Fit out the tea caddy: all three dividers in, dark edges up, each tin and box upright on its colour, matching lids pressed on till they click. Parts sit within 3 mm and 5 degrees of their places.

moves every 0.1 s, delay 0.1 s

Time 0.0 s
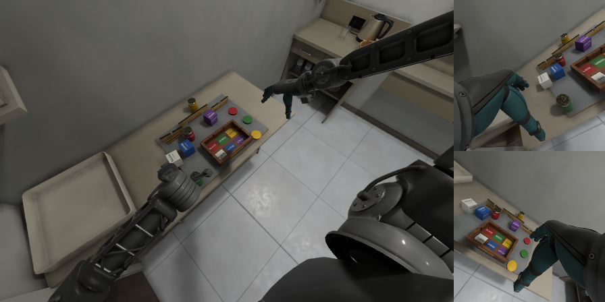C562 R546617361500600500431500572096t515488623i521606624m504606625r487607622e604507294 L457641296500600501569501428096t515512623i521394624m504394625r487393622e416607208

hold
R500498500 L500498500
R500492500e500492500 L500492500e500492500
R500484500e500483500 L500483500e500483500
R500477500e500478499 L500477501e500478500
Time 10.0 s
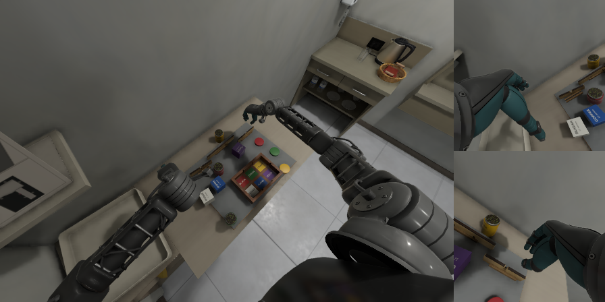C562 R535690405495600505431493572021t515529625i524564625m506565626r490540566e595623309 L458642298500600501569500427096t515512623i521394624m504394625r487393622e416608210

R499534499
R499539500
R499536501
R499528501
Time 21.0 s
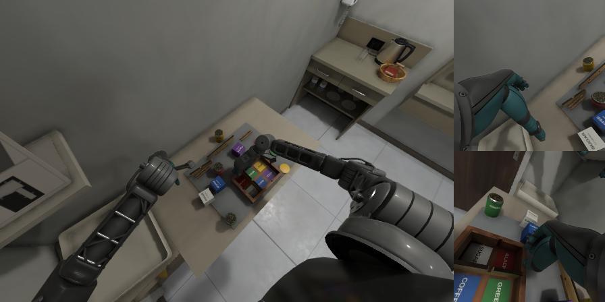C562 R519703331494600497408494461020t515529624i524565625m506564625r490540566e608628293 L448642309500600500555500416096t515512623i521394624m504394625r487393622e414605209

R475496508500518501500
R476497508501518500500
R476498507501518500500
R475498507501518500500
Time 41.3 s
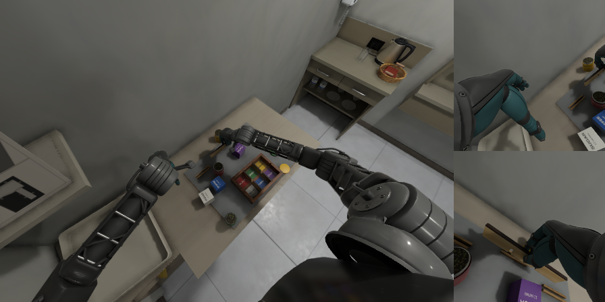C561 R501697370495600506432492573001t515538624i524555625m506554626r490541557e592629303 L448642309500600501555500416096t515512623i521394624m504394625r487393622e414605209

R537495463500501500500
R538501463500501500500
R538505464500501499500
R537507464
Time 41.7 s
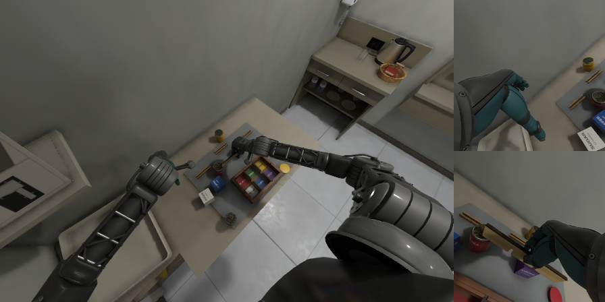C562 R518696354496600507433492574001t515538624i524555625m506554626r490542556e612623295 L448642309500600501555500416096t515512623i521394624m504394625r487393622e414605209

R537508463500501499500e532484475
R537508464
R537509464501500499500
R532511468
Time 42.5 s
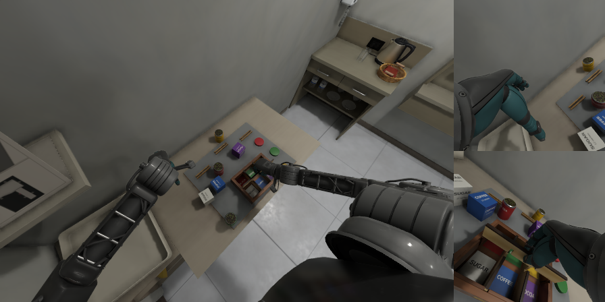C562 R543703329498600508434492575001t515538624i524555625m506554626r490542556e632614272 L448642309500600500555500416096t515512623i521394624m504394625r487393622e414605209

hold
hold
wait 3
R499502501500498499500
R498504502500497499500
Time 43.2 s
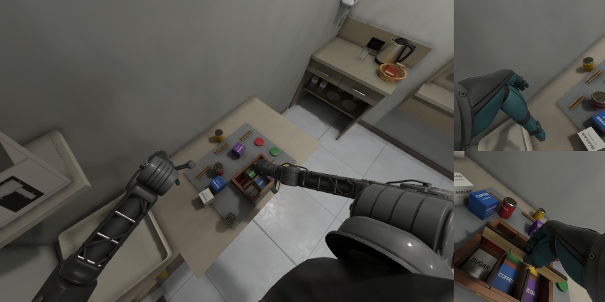C562 R544704328498600508434493575001t515538624i524555625m506554626r490542556e632614271 L448642309500600501555500416096t515512623i521394624m504394625r487393622e414605209

R498504502
R499503501500499500500
R499504500
R499504500
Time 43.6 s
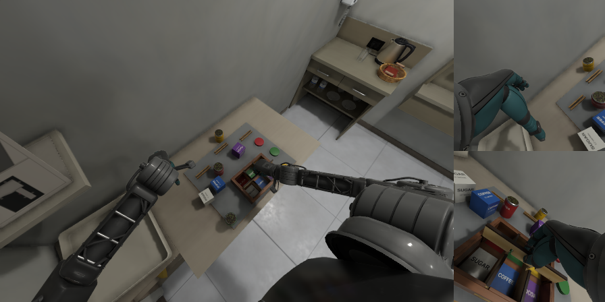C562 R543705329499600508432493573001t515538624i524555625m506554626r490542556e631614273 L448642309500600501555500416096t515512623i521394624m504394625r487393622e414605209

R499503499
R500501499
hold
hold
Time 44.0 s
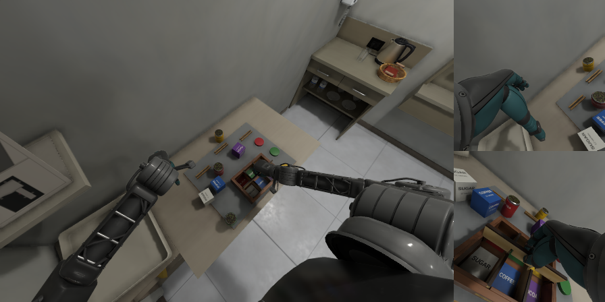C562 R543707329499600508432493573001t515538624i524555625m506554626r490542556e631615272 L448642309500600501555500416096t515512623i521394624m504394625r487393622e414605209

hold
R500501499
R499502499499500500500
R499503500
R500505501499500501500
R501509501498500502500
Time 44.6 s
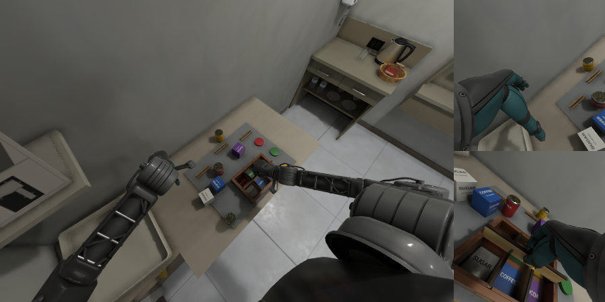C561 R542708329499600507432494573001t515538624i524555625m506554626r490542556e630615273 L448642309500600501555500416096t515512623i521394624m504394625r487393622e414605209

R502511501
R501510500499500501500
R500509499
R499510500
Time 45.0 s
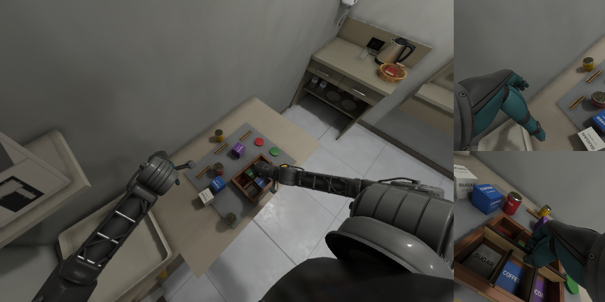C561 R543712329496600505432494573001t515538624i524555625m506554626r490542556e629617273 L448642309500600501555500416096t515512623i521394624m504394625r487393622e414605209

R499511500
R500510500
R500507500
R500504500t500515494m500492496r500501499
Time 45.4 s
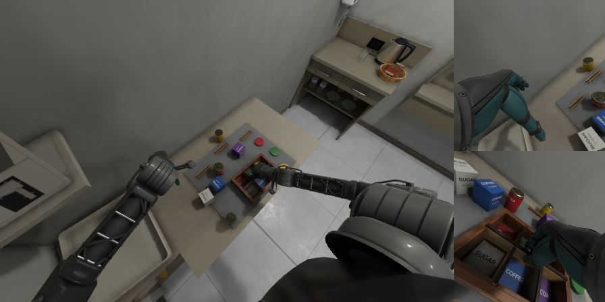C562 R543717329496600505432494573001t515538624i524555625m506554626r490542556e627619272 L448642309500600500555500416096t515512623i521394624m504394625r487393622e414605209

hold
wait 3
Rt500508498i499497499m500496499
R500499500t500500501i500499500m500499500
Rt500498500i500502500m500502500
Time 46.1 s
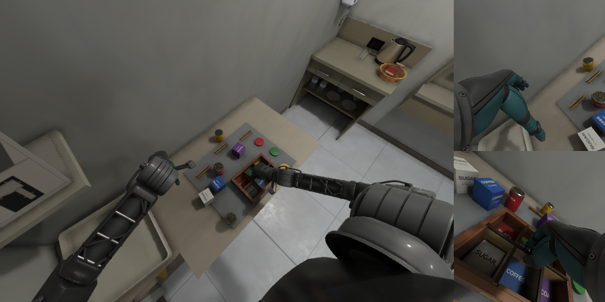C561 R543717329496600505432494573002t515537624i524555625m506554626r490543555e627620272 L448642309500600501555500416096t515512623i521394624m504394625r487393622e414605209

R500499500t500496499i500504499m500504499
R500498500t500490499i501511500m500513499r500499503
R500497500t500478500i500519501m500522500r500499505
R500492500t500471500i500526501m500526500r500499505
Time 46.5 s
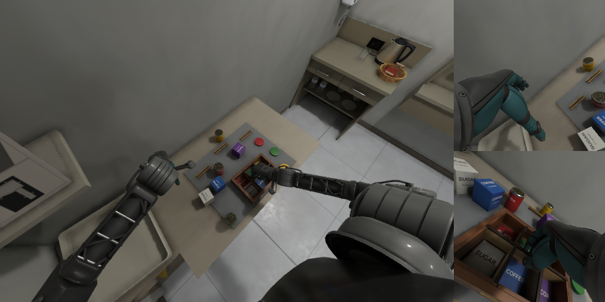C562 R543716329496600505432494573019t515529624i525563625m506564625r490542557e627620272 L448642309500600501555500416096t515512623i521394624m504394625r487393622e414605209

R498486500i499523500m500522500r500499505
R490482498t500489500r500499505
R480481495500501500500r500499504
R469485493499502499500r500499503e490511504
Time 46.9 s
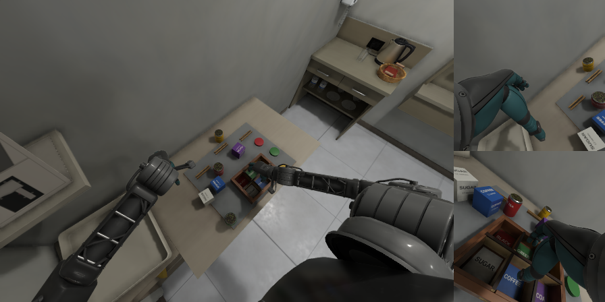C561 R541711329496600505432494573069t515504624i524588625m506588626r490541563e629618273 L448642309500600501555500416096t515512623i521394624m504394625r487393622e414605209

R462490492499502499500e482519504
R459493492499502500500e477524500
R458494490499502500500e474526497
R459495491499502500500e471526497
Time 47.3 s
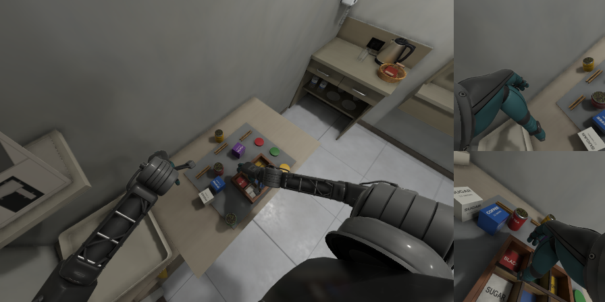C561 R524706325497600503434496575071t515504625i524590625m506590625r490540566e622625274 L448642309500600500555500416096t515512623i521394624m504394625r487393622e414605209

R459496492499502500500e469525497
R459497491499502499500e467524497
R459497491499502499500
R460498492499502500500
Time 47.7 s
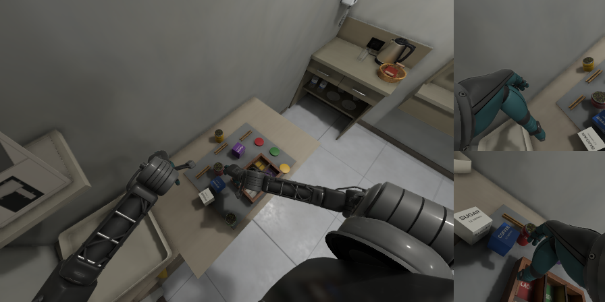C561 R505704321499600502437498577071t515504625i524590625m506590625r490540566e608636272 L448642309500600500555500416096t515512623i521394624m504394625r487393622e414605209

R462500492499502500500
R469504493
R478506495500501500500
R490505498
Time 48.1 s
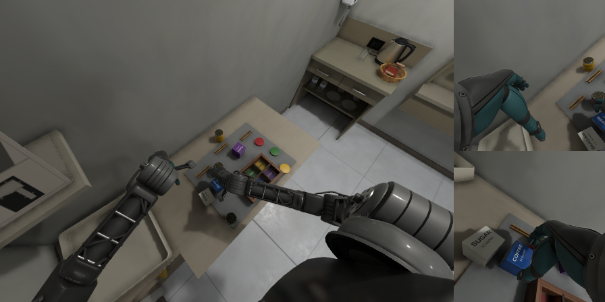C562 R490705318499600500439499579071t515504625i524590625m506590625r490540566e593644271 L448642309500600500555500416096t515512623i521394624m504394625r487393622e414605210

R497502499
hold
hold
hold
R501507502499499500500
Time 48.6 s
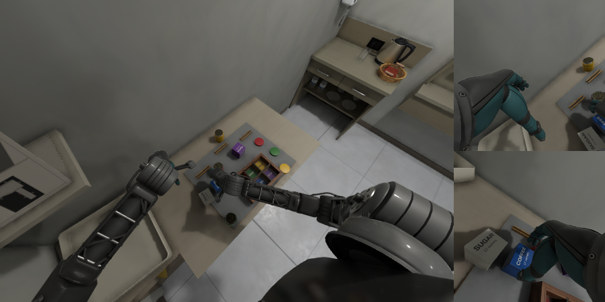C562 R489706317499600500439499579071t515504625i524590625m506590625r490540566e590645270 L448642309500600501555500416096t515512623i521394624m504394625r487393622e414605209

R501514502
R500516502500499500500
R500515500
R500509500
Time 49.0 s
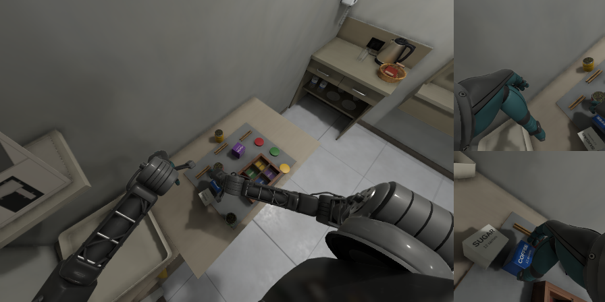C561 R489711318499600500438500579071t515504625i524590625m506590625r490540566e590645270 L448642309500600501555500416096t515512623i521394624m504394625r487393622e414605209

hold
hold
hold
Rt500511500i500488500m500488500
hold
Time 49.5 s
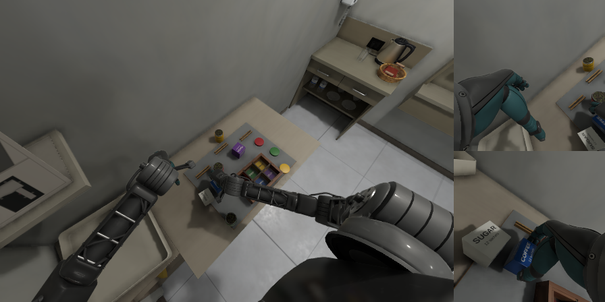C562 R489713318499600500438500578071t515504625i524590625m506590625r490540566e589645270 L448642309500600501555500416096t515512623i521394624m504394625r487393622e414605209

Rt500510500i500490500m500493500
Rt500500499i499500500m500500499
Rt501505500i500499500m500498499r500500498
Rr500500497
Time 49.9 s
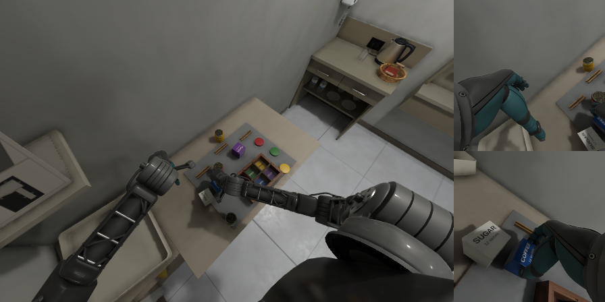C562 R489713318499600500438500578056t515510625i524581626m507581626r490540566e589645270 L448642309500600501555500416096t515512623i521394624m504394625r487393622e414605209

R500495500t500506500i500497500m500496500r500500497
R500486500i500496500r500500497
R507475501r500500497
R518467502e524490508
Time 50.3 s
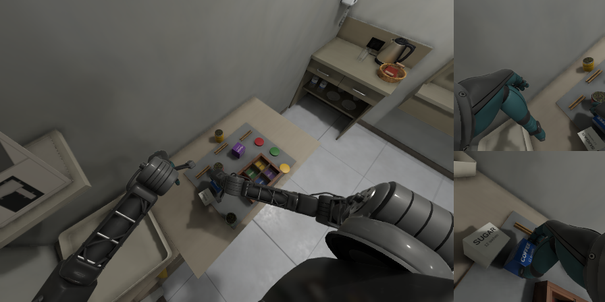C562 R489711318499600500438500578055t515511625i524581626m507581625r490540563e590645270 L448642309500600501555500416096t515512623i521394624m504394625r487393622e414605209

R532468503500499500500r500501498
R544476504
R551485503500499499500
R554491504500499499500
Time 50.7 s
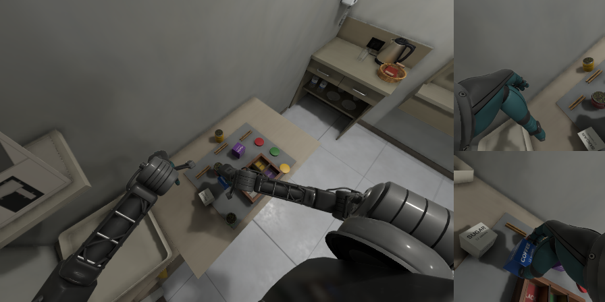C561 R502698319499600500437499578055t515511625i524580626m507580626r490541560e604638273 L448642309500600501555500416096t515512623i521394624m504394625r487393622e414605209

R555496505500499500500
R555498504500499500500
R554500503500499500500
R554501504500499500500
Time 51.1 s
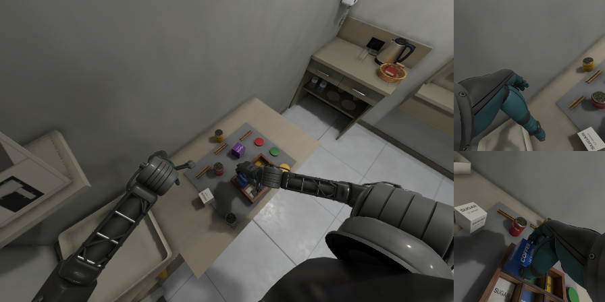C561 R526695320499600500436499577055t515511625i524580626m507580626r490541560e625622272 L448642309500600501555500416096t515512623i521394624m504394625r487393622e414605209

R549504504500499499500
R539508503500499499500
R525509502
R511505501
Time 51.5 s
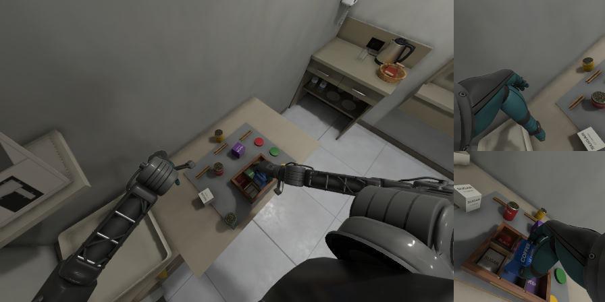C561 R546697322499600500435499576055t515511625i524580626m507580626r490541560e636607270 L448642309500600501555500416096t515512623i521394624m504394625r487393622e414605209

hold
hold
hold
hold
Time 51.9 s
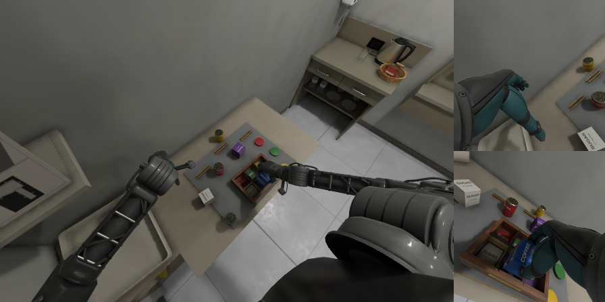C562 R549698322500600501435499576055t515511625i524580626m507580626r490541560e637605269 L448642309500600501555500416096t515512623i521394624m504394625r487393622e414605209

R499501501
R499504501499499500500
R499511501
R499518500
R499521499
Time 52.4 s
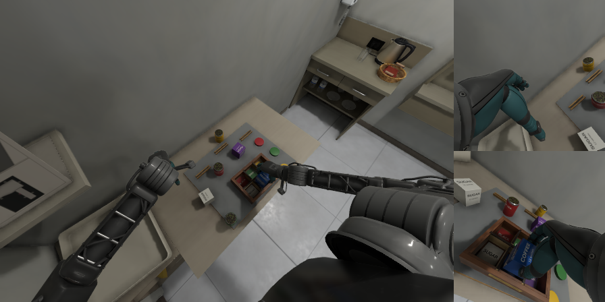C562 R549700323500600500434500575055t515511625i524580626m507580626r490541560e636606271 L448642309500600501555501416096t515512623i521394624m504394625r487393622e414605209

R500521499
R500516500
R500510500
hold
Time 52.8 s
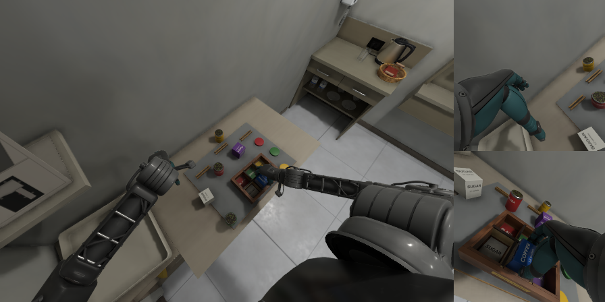C562 R549709322500600500434500575055t515511625i524580626m507580626r490541560e633612269 L448642309500600500555500416096t515512623i521394624m504394625r487393622e414605209

R500501501
R500500501t501506500r500501499
hold
hold
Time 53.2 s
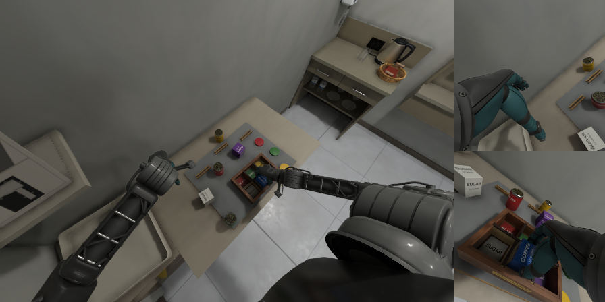C562 R549710323500600500434500575055t515511625i524580626m507580626r490542559e633613269 L448642309500600501555500416096t515512623i521394624m504394625r487393622e414605209

hold
Rt500505500i499498500m500498500
R500499500t500501500i500499500m500499500
Rt500499500i500501500m500501500
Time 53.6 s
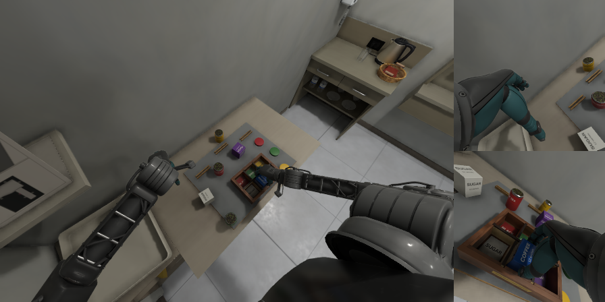C562 R549710322500600500434500575055t515511625i524580626m507581626r490542559e633613269 L448642309500600501555500416096t515512623i521394624m504394625r487393622e414605209

R500497500t500497500i500503500m500503500
R500490500t500495500i500505500m500505500
R498483499t500492500i500509500m500508500r500499503
R487482496500501501500t500496500i500507500r500499505e501498501
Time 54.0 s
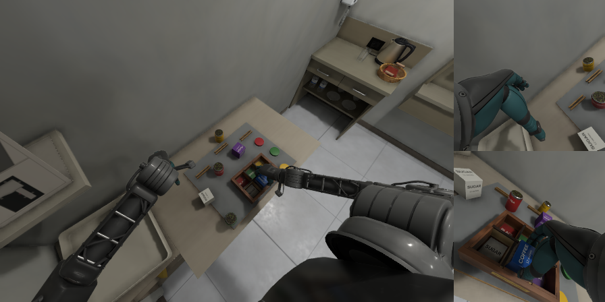C562 R549707322500600500434500575063t515506625i524585626m507585626r490542559e634612269 L448642309500600501555500416096t515512623i521394624m504394625r487393622e414605209

R473484492500502501500r500499505e493511498
R461489489500503500500r500499504e484525495
R455495487
R452498487500502500500
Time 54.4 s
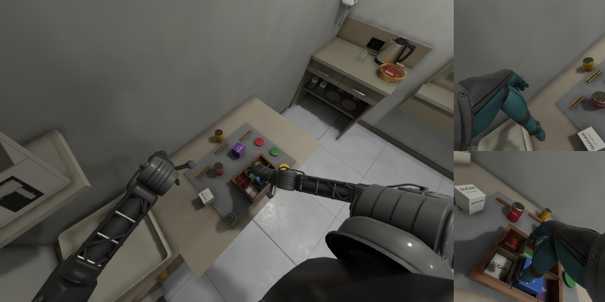C561 R536701319499600500436500577072t515503625i524590626m507590626r490540565e631616268 L448642309500600500555500416096t515512623i521394624m504394625r487393622e414605209

R452499487500503500500r500500501
R453500486500503500500
R453500486500503500500
R453500487501503500500
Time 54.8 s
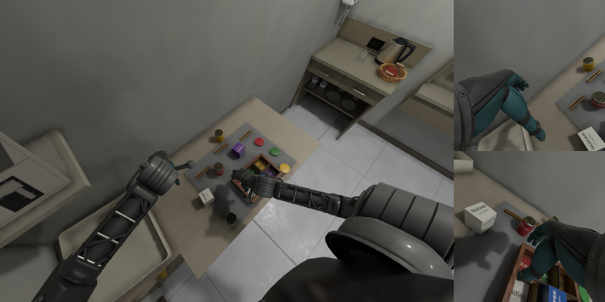C562 R515701313499600500439500580072t515503625i524590626m507590626r490540566e617632264 L448642309500600500555500416096t515512623i521394624m504394625r487393622e414605210

R453501487501503501500
R453501486500502501500e458521493
R453502486500502500500e457518495
R453503488500503500500
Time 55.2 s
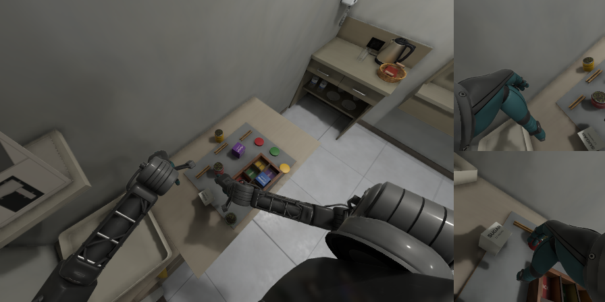C562 R494702307499600500443499582072t515503625i524590626m507590626r490540566e598643260 L448642309500600500555500416096t515512623i521394624m504394625r487393622e414605210

R455504487500503500500
R464507489500502500500e467507502
R474509492e479503512
R488507497500501500500e491501514
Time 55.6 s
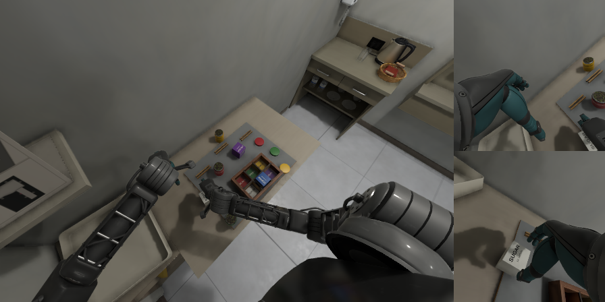C562 R476705302499600500446500584072t515503625i524590626m507590626r490540566e580649258 L448642309500600500555500416096t515512623i521394624m504394625r487393622e414605210

R496503499e499500511
hold
hold
hold
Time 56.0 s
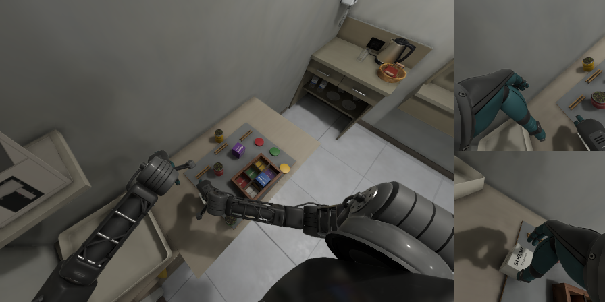C561 R474706301499600500446500584072t515503625i524590626m507590626r490540566e577649263 L448642309500600501555500416096t515512623i521394624m504394625r487393622e414605209

R501507499500499500500
R501515499
R500519499500499500500
R499517499
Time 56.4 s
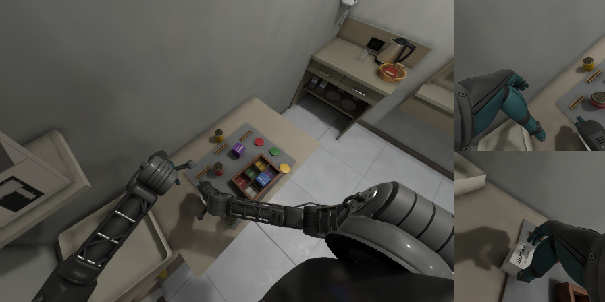C561 R475709301500600500446500584072t515503625i524590626m507590626r490540566e577649263 L448642309500600501555500416096t515512623i521394624m504394625r487393622e414605209

R500510500
hold
R500500500
hold
Rt500504500i500496500m500494500
Rt500510500i500490500m500488500
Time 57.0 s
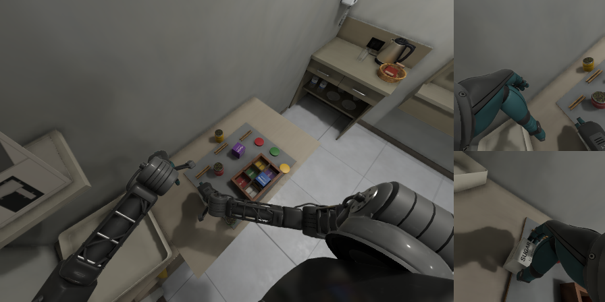C562 R474714301499600500445500584072t515503625i524590626m507590626r490540566e577649262 L448642309500600501555500416096t515512623i521394624m504394625r487393622e414605209

Rt500510500i500490500m500489500
Rt500509500i500491500m500494500
Rt500501500i500502500m500499499r500500499
Rt500503500m500498499r500500497
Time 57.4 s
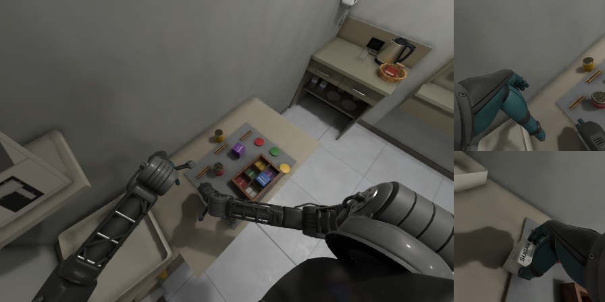C561 R474714301499600500445500584056t515510625i524581626m507581626r490540566e577649262 L448642309500600501555500416096t515512623i521394624m504394625r487393622e414605209

R501498500
R502491500t500505499i500497499m500495499r500500497
R505483501r500500497
R517476503500499500500r500500497
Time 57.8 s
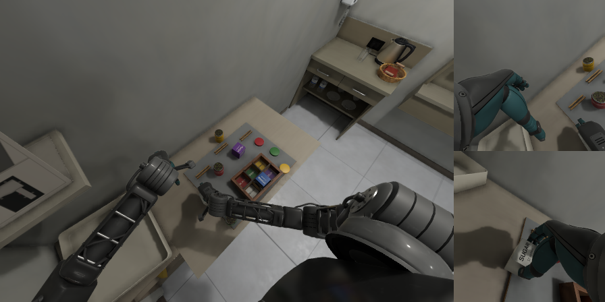C562 R475712301499600500445500584056t515511625i524583626m507581625r490540563e577649262 L448642309500600501555500416096t515512623i521394624m504394625r487393622e414605209

R531473505499498500500t500506500m499495499r500501498
R543477507500497500500e545486511
R548483507500497500500r500501499
R551489508500497500500
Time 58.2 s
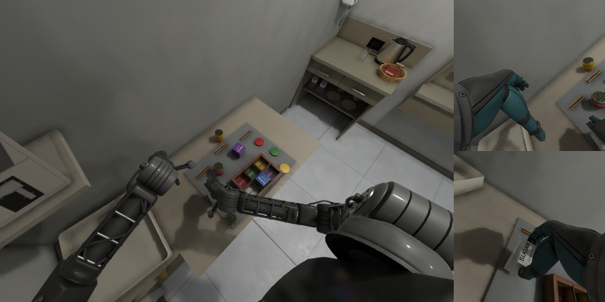C562 R487702303499600500443500582055t515511624i524581625m506580625r490541560e591646265 L448642309500600501555500416096t515512623i521394624m504394625r487393622e414605209

R552492508500496500500
R553494508500496500500
R553495509500497499500
R552497508500497499500
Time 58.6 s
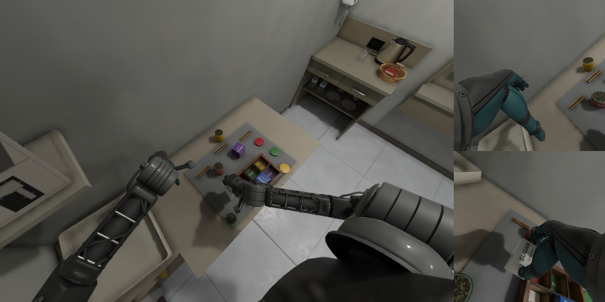C562 R510697306499600500438499579055t515511624i524581625m506580625r490542559e614633269 L448642309500600501555500416096t515512623i521394624m504394625r487393622e414605209

R550498508500497500500
R542502506500497500500
R531506505e518473506
R516505503e509486504
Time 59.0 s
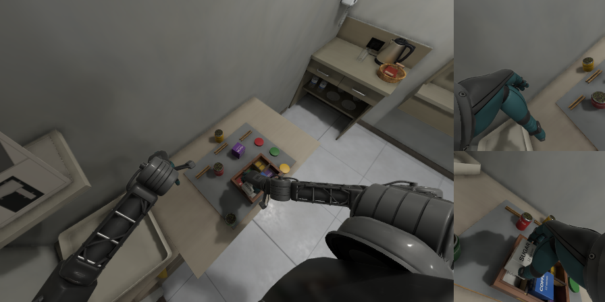C561 R531697309499600500435499576055t515511624i524581625m506580625r490542559e630615272 L448642309500600501555500416096t515512623i521394624m504394625r487393622e414605209

Re503496501
R501500500
R500500500
hold
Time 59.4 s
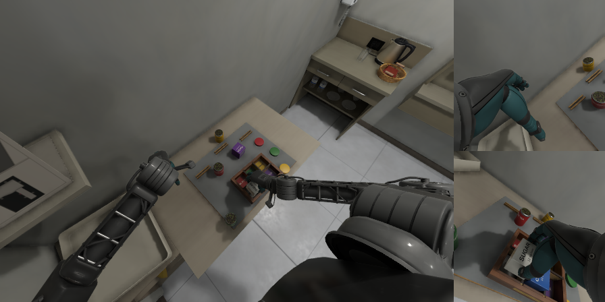C562 R535698310499600500434499576055t515511624i524581625m506580625r490542559e633612273 L448642309500600501555500416096t515512623i521394624m504394625r487393622e414605209

hold
R501502500496497503500
R502505501493494506500
R502511503495496504500t499506500m501496500
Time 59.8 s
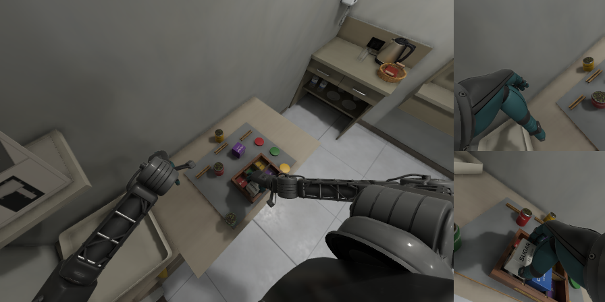C562 R535699310496600496432500573055t515511624i524581625m506580625r490542559e633610274 L448642309500600500555500416096t515512623i521394624m504394625r487393622e414605210

R500518501
R498522498
R501523499500500500500
R502519501
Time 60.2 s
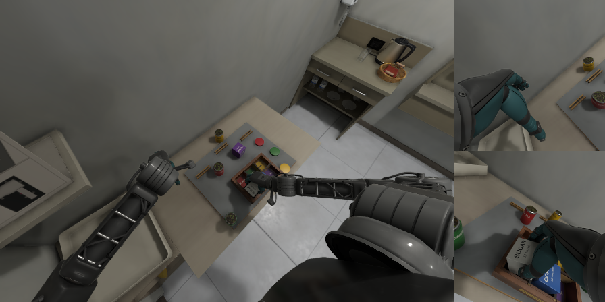C562 R535705310494600493430500572055t516511625i524581625m507580626r490542559e632612276 L448642308500600500555500416096t515512623i521394624m504394625r487393622e414605210

R502512501
R502507501
hold
hold
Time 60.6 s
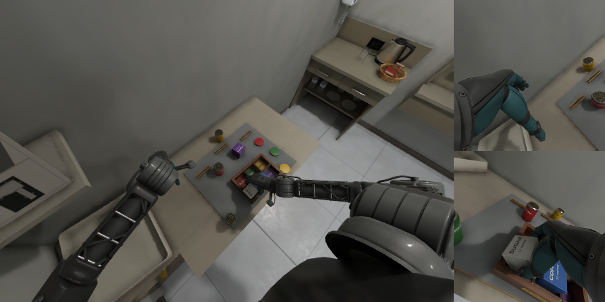C561 R535710310493600493430500572054t516511625i524581625m507580626r490542559e630615275 L448642309500600501555500416096t515512623i521394624m504394625r487393622e414605209

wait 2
Rt499503500m500498500
R501501500t501500500i500499500m500499500
R501500500t500498500i500502500m500502500
Rt500496500i500505500m500504500
R500499498502500498500t499492500i500509500m500511500r500499502
R498498497504500495500t499494500m499509500r500499504
R496498496505501494500r500499505
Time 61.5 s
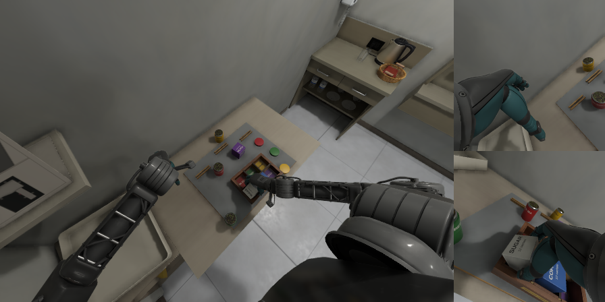C561 R535710310495600495430500572065t516506625i524587625m507586626r490541560e630615274 L448642309500600501555500416096t515512623i521394624m504394625r487393622e414605209

R495497497506501494500i500501500m499501499r500500504
R496498497506501494500
R496498497506501494500
R496497497507501494500r500500501
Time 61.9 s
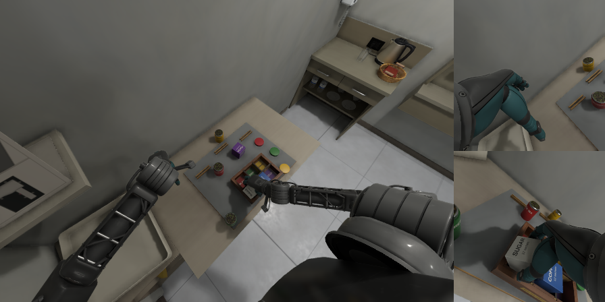C562 R534709309505600504432501573073t515503625i524591625m506591625r490541565e628620269 L448642309500600500555500416096t515512623i521394624m504394625r487393622e414605209

R496497497507501493500
R496498496506502493500
R496498497507502493500
R496499496507501493500
